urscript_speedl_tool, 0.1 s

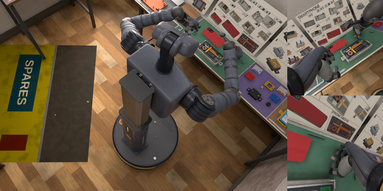R 634 1366 891, -2 100 5, 93 0 36, 15, tips 17 26 107, 17 68 108, 7 43 74, -10 41 66, -22 39 59. L 351 1240 966, 14 97 -22, -85 0 -52, 11, tips 17 -28 106, 18 -66 107, 6 -43 74, -10 -40 66, -21 -39 60. Base. Camera 2164, 3 92 40, 100 -4 0

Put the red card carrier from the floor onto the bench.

speedl(in_tool([0.010, 0.000, -0.109, 0.00, 0.00, 0.00]), a=5) # right
rq_move(215) # right
set_thumb([0.000, 0.000, 0.000]) # right
set_index([0.000, 0.000, 0.000]) # right
set_middle([0.000, 0.000, 0.000]) # right
set_ring([0.000, 0.000, 0.000]) # right
set_little([0.000, 0.000, 0.000]) # right
speedl(in_tool([0.000, 0.000, 0.000, 0.00, 0.00, 0.00]), a=5) # left
rq_move(225) # left
set_thumb([0.000, 0.000, 0.000]) # left
set_index([0.000, 0.000, 0.000]) # left
set_middle([0.000, 0.000, 0.000]) # left
set_ring([0.000, 0.000, 0.000]) # left
set_little([0.000, 0.000, 0.000]) # left
set_base([0.000, 0.000, 0.00])
